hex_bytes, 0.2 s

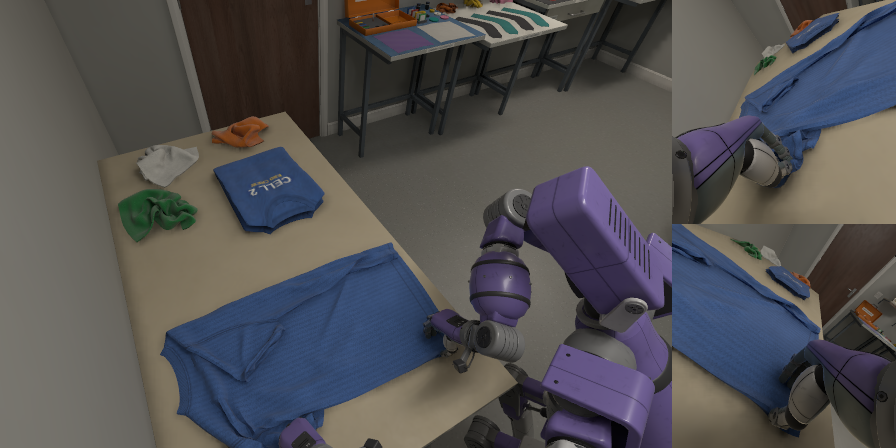R 262 880 434, -1 100 2, -45 -3 89, 38, tips 15 20 124, 21 73 125, 4 73 125, -13 74 122. L -45 880 204, -2 100 2, 68 3 -74, 0, tips 19 -51 120, 23 -60 127, 4 -49 122, -12 -49 122. Base. Camera 1697, 1 73 69, 100 -2 0

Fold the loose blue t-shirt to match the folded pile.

80780B814800800800A378058377F980080080080080080080C7D3801800800800800800800FFF800800800800800800800800800800800800800800800
